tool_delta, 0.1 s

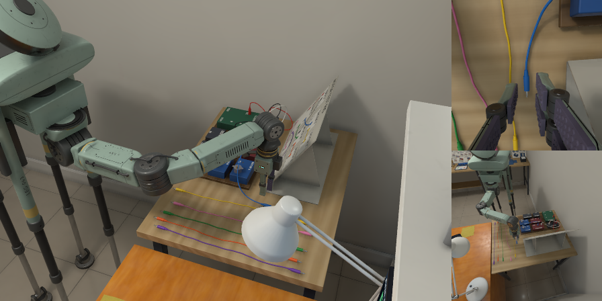R 127 978 1055, 0 100 0, 42 0 91, 21. Base. Camera 1059, 0 61 79, 100 0 0

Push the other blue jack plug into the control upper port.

R498499529500500496500 B500500500
